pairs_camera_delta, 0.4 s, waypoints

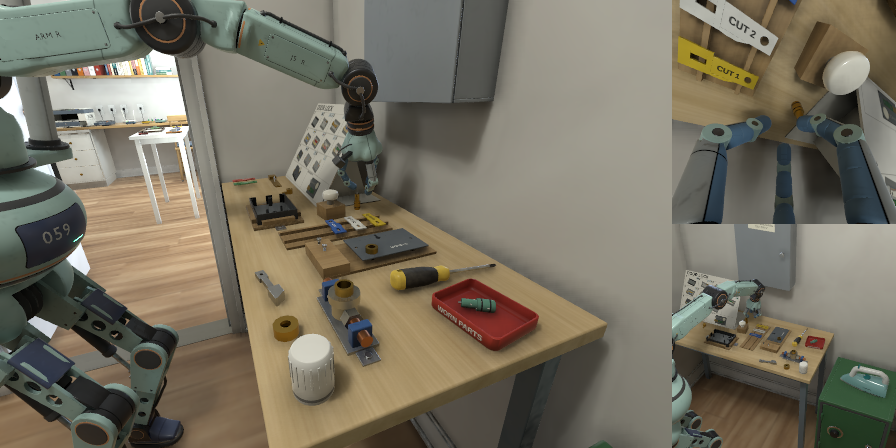R 70 -100 798, 10 74 67, -39 -59 71, 34, tips 0 -25 147, 22 13 146, -22 13 147. Camera 296, -3 -92 -38

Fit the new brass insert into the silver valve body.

position x=-7 y=+0 z=+22 rotation rx=+0.5 ry=+0.0 rz=+0.1 grip=-1 thumb thumb_x=+0 thumb_y=+0 thumb_z=+0 index index_x=+1 index_y=+0 index_z=+0 middle middle_x=-1 middle_y=+1 middle_z=+0
